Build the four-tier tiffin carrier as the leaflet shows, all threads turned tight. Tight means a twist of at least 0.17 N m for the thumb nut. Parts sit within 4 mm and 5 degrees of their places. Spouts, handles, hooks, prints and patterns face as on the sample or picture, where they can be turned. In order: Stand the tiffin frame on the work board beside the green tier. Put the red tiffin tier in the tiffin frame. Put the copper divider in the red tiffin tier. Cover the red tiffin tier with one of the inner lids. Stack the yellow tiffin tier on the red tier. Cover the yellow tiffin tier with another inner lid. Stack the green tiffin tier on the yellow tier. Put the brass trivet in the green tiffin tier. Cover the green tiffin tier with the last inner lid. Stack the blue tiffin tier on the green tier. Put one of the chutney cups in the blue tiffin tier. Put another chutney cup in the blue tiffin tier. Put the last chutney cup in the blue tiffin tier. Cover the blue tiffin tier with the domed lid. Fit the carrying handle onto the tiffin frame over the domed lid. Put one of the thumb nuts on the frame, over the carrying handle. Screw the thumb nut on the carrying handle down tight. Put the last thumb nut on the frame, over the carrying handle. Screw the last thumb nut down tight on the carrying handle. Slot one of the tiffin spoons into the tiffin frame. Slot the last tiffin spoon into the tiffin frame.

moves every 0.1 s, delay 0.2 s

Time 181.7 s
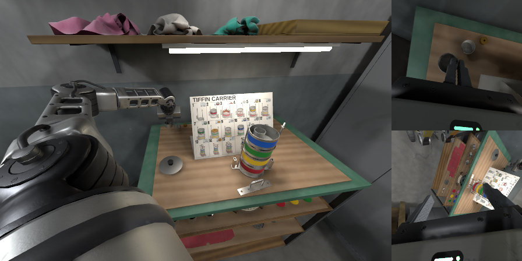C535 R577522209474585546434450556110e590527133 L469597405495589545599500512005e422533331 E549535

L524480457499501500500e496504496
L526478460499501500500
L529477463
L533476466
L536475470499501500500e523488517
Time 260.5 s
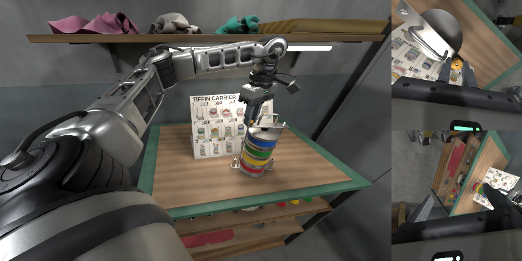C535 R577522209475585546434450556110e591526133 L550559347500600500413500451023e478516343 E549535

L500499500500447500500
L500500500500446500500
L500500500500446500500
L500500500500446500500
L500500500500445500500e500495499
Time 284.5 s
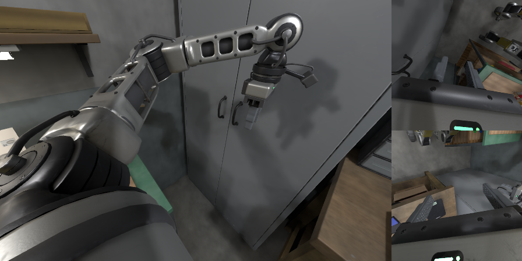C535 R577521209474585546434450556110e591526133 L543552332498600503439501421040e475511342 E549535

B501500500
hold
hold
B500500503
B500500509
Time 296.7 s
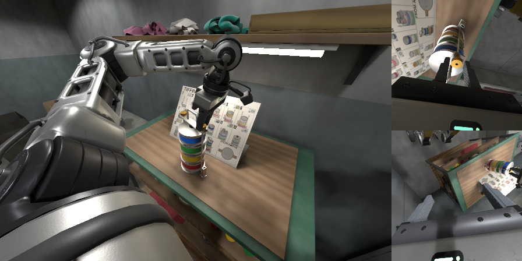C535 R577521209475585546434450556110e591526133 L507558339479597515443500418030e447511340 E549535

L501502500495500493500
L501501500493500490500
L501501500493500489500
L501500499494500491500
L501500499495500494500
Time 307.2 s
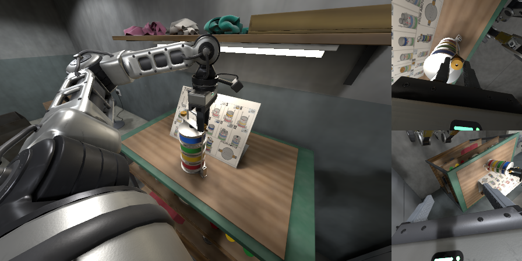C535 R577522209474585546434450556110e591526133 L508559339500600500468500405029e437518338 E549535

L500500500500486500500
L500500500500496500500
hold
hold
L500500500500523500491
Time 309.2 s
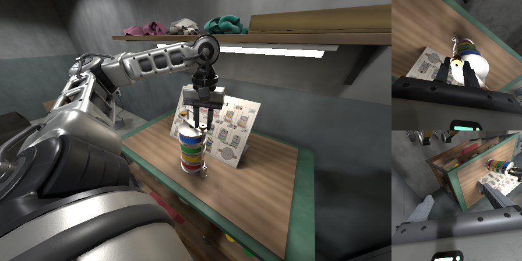C535 R577522209475585546434450556110e591526133 L508559339500600500402500521029e437520339 E549535

L500500500500446500500
L500500500500446500500e499497499
L500500500500446500500
L500499500500445500500
L500500500500445500500
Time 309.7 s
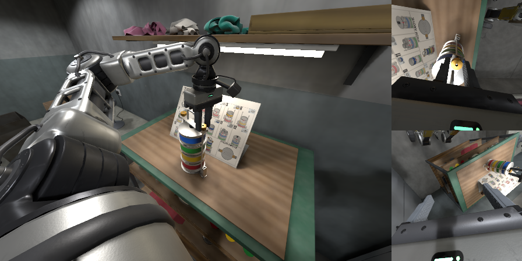C535 R577522209474585546434450556110e591526133 L508559339500600500432500427029e437518338 E549535

L500500500500449500500
L500500500500467500500e498498499
L500500500500489500491
L500500500500519500500
L500500500500543500500
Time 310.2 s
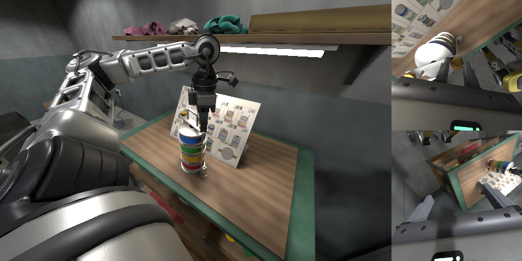C535 R577522209475585546434450556110e591526133 L508559339500600500507500400028e437518338 E549535

L500500500500553500500
L500500500500554500500e500500500
L500500500500554500500
L500500500500555500500
L500500500500555500500
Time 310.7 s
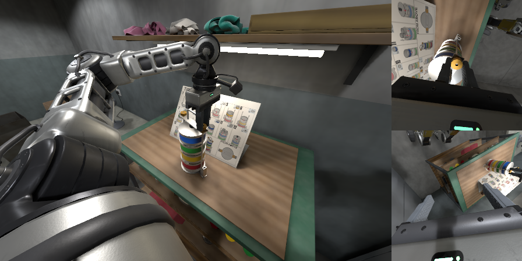C535 R577522209475585546434450556110e591526133 L508559339500600500431500428024e437518338 E549535

L500500500500554500500e498498499
L500500500500554500500
L500500500500551500500
L500500500500534500500
L500500500500511500510
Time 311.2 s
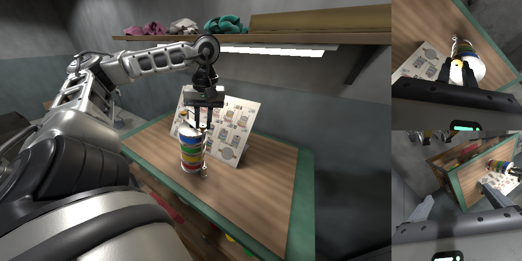C535 R577521209474585546434450556110e591526133 L508559339500600500403500523024e437518338 E549535

L500500500500481500505
L500500500500457500500
L500500500500448500500
L500500500500446500500e499496499
L500500500500445500500
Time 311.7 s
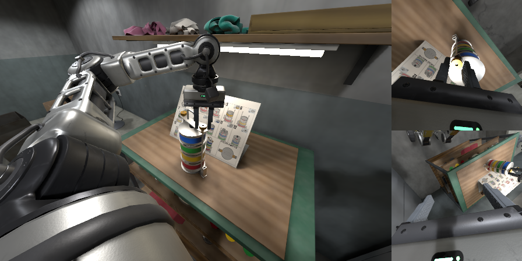C535 R577521209475585546434450556110e591526133 L508559339500600500400500501029e438519339 E549535

L500500499500445500500
L500500500500446500500
L500500500500446499500
L500500500500446499500e498496498
L500500500500449500500
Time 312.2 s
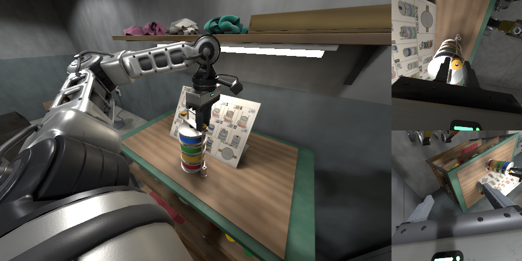C535 R577522209475585546434450556110e591526133 L508559339500600500449500414029e437518338 E549535

L500500500500466500500
L500500500500485500500
L500500500
hold
hold
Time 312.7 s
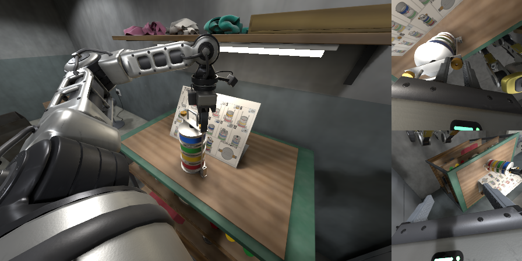C535 R577521209474585546434450556110e591526133 L508559339500600500510500400029e437517338 E549535

L500500500500523500491
L500500500500546500500
L500500500500554500500
L500500500500555500500
L500500500500555500500e500500500
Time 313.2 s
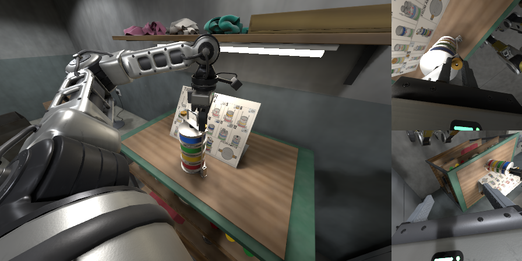C535 R577521209475585546434450556110e591526133 L508559339500600500466500406022e437518338 E549535

L500500500500554500500
L500500500500554500500
L500500500500554500500
L500500500500555500500e500500500
L500500500500551500500
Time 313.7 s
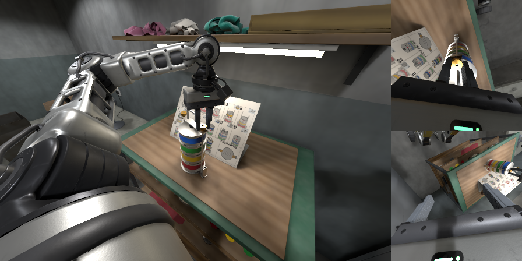C535 R577522209475585546434450556110e591526133 L508559339500600500402500482023e437519338 E549535

L500500500500533500500
L500500500500511500506
L500500500500482500500
L500500500500457500500e500497499
L500500500500447500500
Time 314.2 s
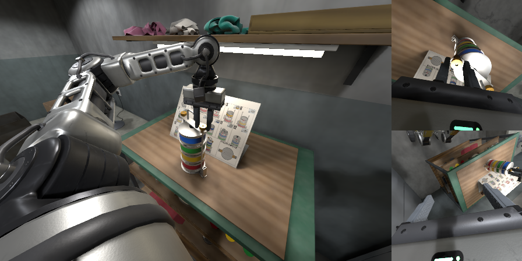C535 R577522209475585546434450556110e591526133 L508559339500600500407500538029e437520339 E549535

L500499500500446500500
L500500500500446500500
L500500500500445500500e499497499
L500500500500445500500
L500500500500446500500
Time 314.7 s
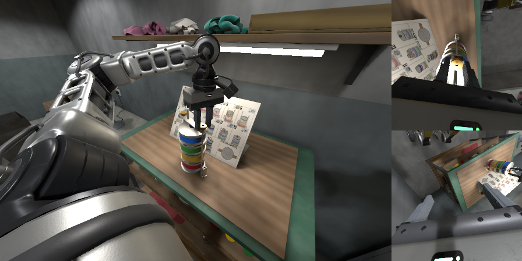C535 R577521209475585546434450556110e591526133 L508559339500600500418500442029e437519338 E549535

L500500500500446500500
L500500500500449500500
L500500500500466500500e499496499
L500500500500489500491
L500500500500519500500
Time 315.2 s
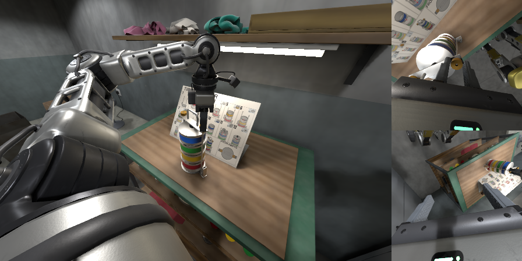C535 R577521209475585546434450556110e591526133 L508559339500600500503500400029e437518338 E549535

L500501500500543500500
L500501500500553500500
L500501500500555500500
L500501500500555500500e500500500
L500501500500554500500
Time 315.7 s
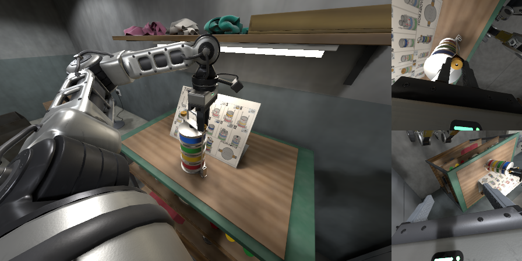C535 R577522209475585546434450556110e591526133 L508559339500600500447500415024e437518338 E549535

L500501500500554500500
L500501500500555500500
L500501500500555500500e500501500
L500501500500551500500
L500501500500533500500
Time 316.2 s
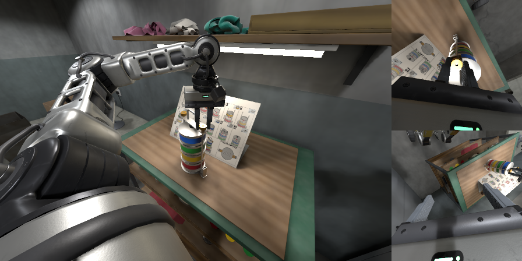C535 R577522209475585546434450556110e591526133 L508559339500600500400500504024e437519339 E549535

L500501500500511500510
L500501500500482500505
L500501500500457500500e499497499
L500499500500447500500
L500499500500445500500
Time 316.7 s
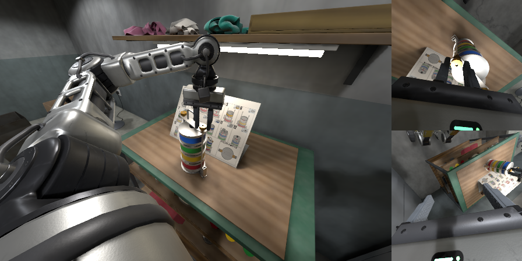C535 R577522209474585546434450556110e591526133 L508559339500600500402500522029e437520339 E549535

L500500500500445500500
L500500500500446500500
L500500500500446500500e500496499
L500500500500445500500
L500500500500445500500
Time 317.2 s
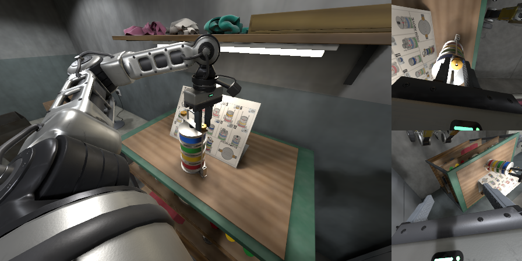C535 R577521209475585546434450556110e591526133 L508559339500600500432499427029e437519338 E549535

L500500500500449500500
L500500500500467500500
L500500500500486500500
L500500500500496500500
hold
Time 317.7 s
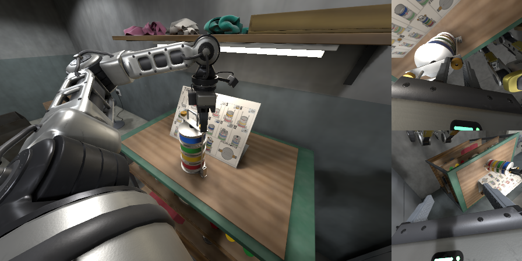C535 R577522209475585546434450556110e591526133 L508559339500600499508499400029e437518338 E549535

hold
L500500500500523500491e499497499
L500500500500546500500
L500500500500554500500
L500500500500555500500
